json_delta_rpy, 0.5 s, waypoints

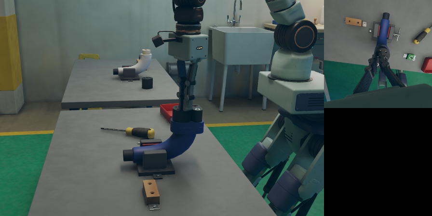R 453 248 190, 0 0 -100, 42 -91 0, 8. Base. Camera 662 1175 476, -15 -94 -30, -99 15 2

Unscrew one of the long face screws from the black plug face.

{"arm": {"position": {"x": -0.2, "y": 0.7, "z": -2.2}, "rotation": {"roll": 0.0, "pitch": 0.0, "yaw": -29.4}, "grip": 0.17}, "base": {"forward": 0.5, "left": 0.0, "turn_left": 0.0}}
